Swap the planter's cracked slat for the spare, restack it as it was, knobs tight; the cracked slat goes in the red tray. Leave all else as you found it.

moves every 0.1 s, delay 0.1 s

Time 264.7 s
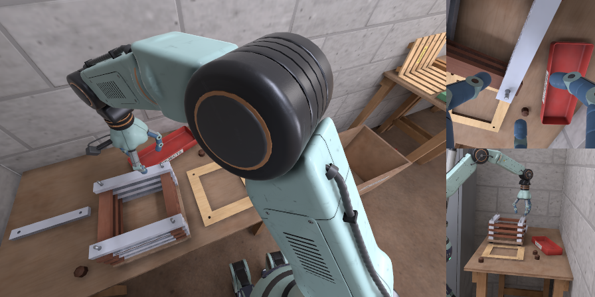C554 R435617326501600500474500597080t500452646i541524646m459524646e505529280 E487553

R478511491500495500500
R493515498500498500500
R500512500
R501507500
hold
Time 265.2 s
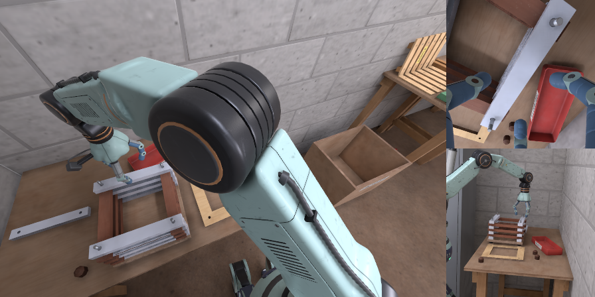C554 R424623321501600500465500594080t500452646i541524646m459524646e497534280 E487553

hold
hold
R500506501t500512500i490494500m510494500
R500513501
R500518500t500512500i490494500m510494500
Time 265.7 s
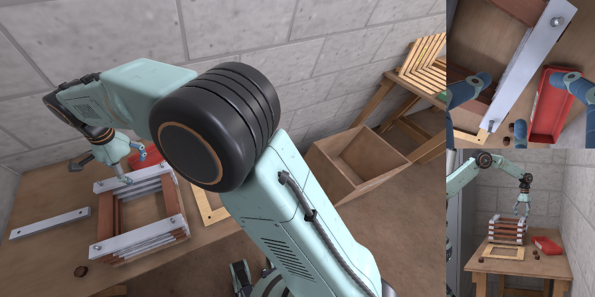C554 R424625321500600500465500594077t500454646i540523646m460523647e497534280 E487553

R500519500t500512500i490494500m510494500
R500516501t500512500i490494500m510494500
R500513501t500502500i499499500m501499500
R500508500t500503499i495497499m506497498
Rt500507497i492495497m508494496
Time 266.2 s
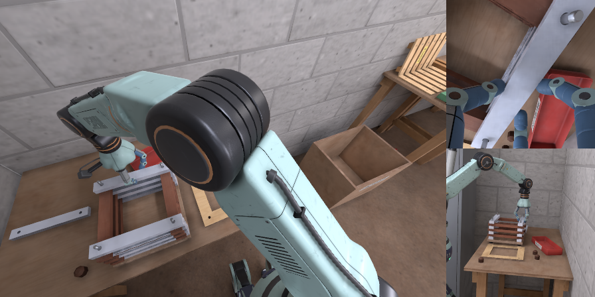C554 R424633322500600500465500594044t500470647i526515647m474515647e495537282 E487553

Rt500510496i488493495m512492495
Rt500509497i491494496m509493496
Rt500511497i494493498m507493498
Ri497493499m504493499
Ri498493499m503493499
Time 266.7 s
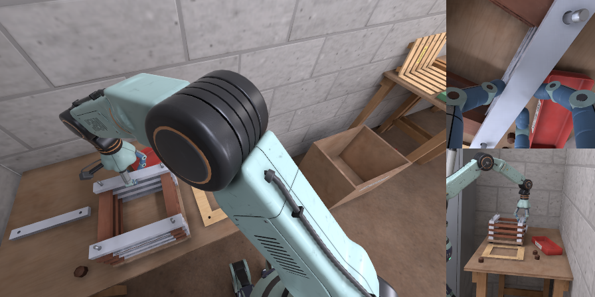C554 R424634321500600500465500594035t500471646i519514644m481514644e495537282 E487553

Rm503492498
R500499500
R500497500498500500500i498492498m502491498
R500493500497500499500
R500486500
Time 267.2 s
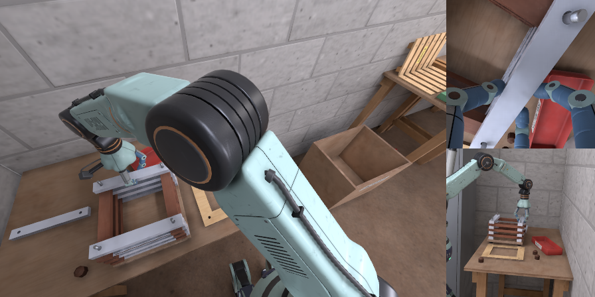C554 R424633321501600499465502594036t500470647i519513645m481513645e495538282 E487553

R500479500i499492498
R500474500
R500473500
R500477500i500492499m501491498
R500484500
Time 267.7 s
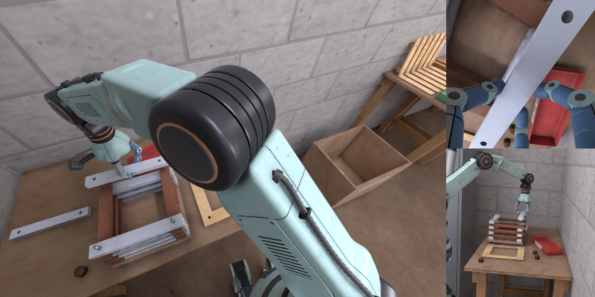C554 R424621322501600498465502594036t500470647i520513645m481513645e497535281 E487553

R500491500
R500495500
hold
R500499500
hold
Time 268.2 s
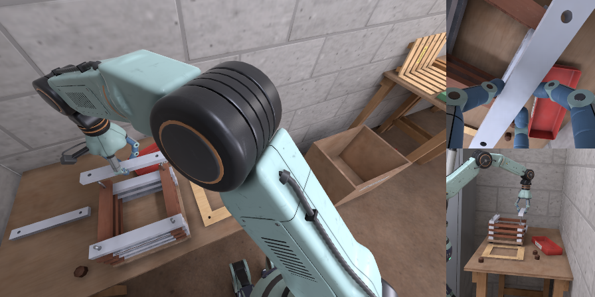C554 R424617322501600498465503594036t500470647i520512645m480513645e497534280 E487553

Ri501492498m500491498
R502500500
R510500503
R521500506
R535499510
R545499513500499500500
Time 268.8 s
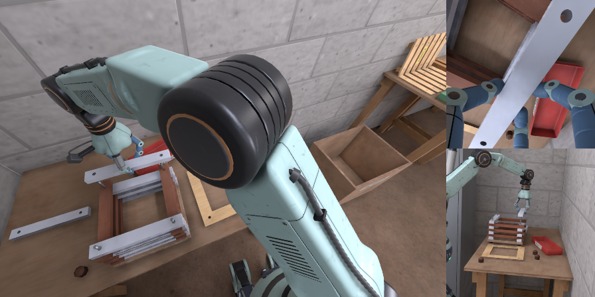C554 R431618323501600498465503594036t500469647i520512645m480512645e503530280 E487553

R551500516
R553500516
R554500516
R554500515
R553500515500499500500t500513495i501493499
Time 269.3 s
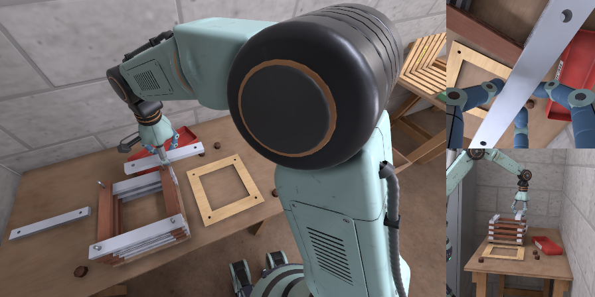C554 R456618331501600498465502593036t500469647i520512645m480512645e517522279 E487553

R552500516
R552500516
R551504516
R541519512
R529536509500499499500
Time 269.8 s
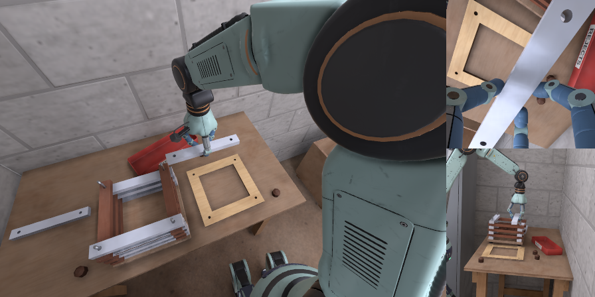C554 R487619341499600498464502593036t500469647i520512645m480512645e531517278 E487553

R515548506
R506554503
R501555501
R500552500
R500548500
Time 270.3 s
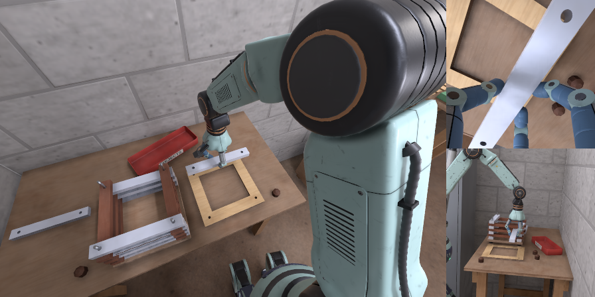C554 R493644342500600497463503593036t500469647i520512645m480512645e527523288 E487553

R500541500
R499529500
R499518500
R500512499
R500508500
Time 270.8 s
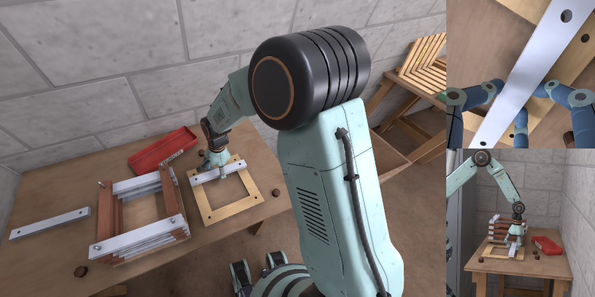C554 R493663342501600497463503593036t500469647i520512645m480512645e522532297 E487553

R500504500
hold
hold
Rt500507498i500497500m500496500
R500500500t500499500i500499500m501500500
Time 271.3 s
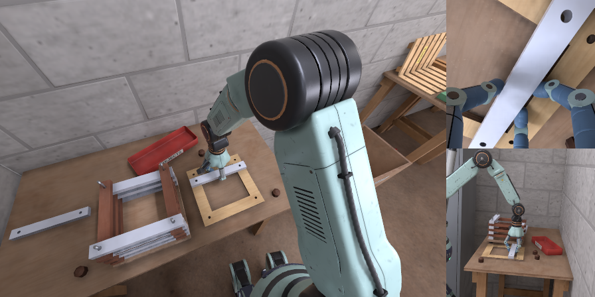C554 R493666342501600497463503593036t500469647i520512645m480512645e521533298 E487553

R500499500t500498500i502501500m498501500
R500497500t500496500i504502500m496502500
R500488500501499500500t500490500i512506501m487506501
R500477499t500481499i520511501m478511501
R497466495502500501500t500487500i517509501m482509501
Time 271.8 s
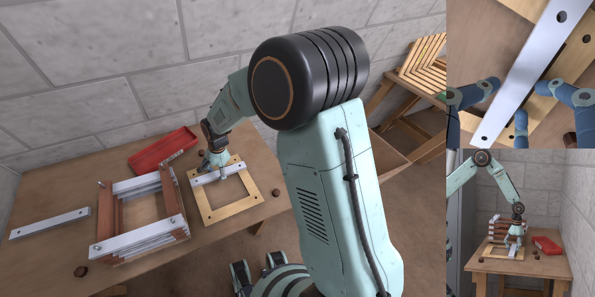C554 R493660342500600498462502593059t500458647i530518646m470518646e523530295 E487553

R493458490t500494500
R489454485
R485452481
R483453478500501499500
R481453477
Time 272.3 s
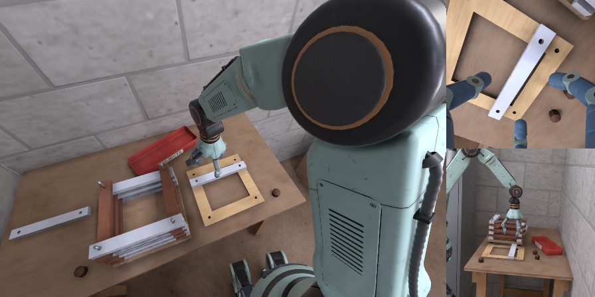C554 R487638335500600500463500593079t500452647i541523646m459524646e527520283 E487553

R479458473
R476464469
R471474464499501501500
R468483460
R466492458
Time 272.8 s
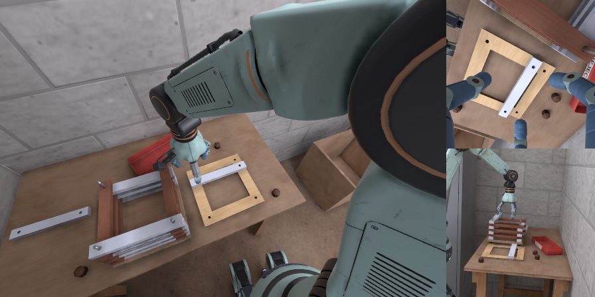C554 R474619318500600501464499593079t500452647i541523646m459524646e532513269 E487553

R465498457
R465501457
R464501457
R464500457499501501500
R466501457
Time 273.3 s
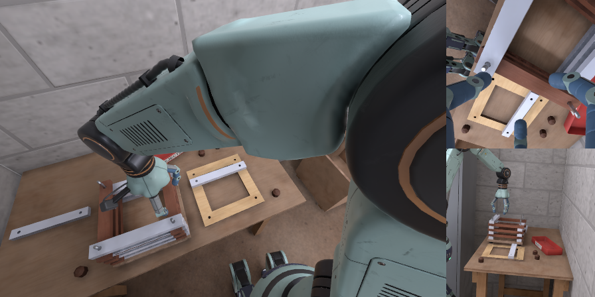C554 R455617294500600501464499593079t500452647i541523646m459524646e527512264 E487553

R467503459
R471505465499500500500
R481511478
R493516491
R499513498
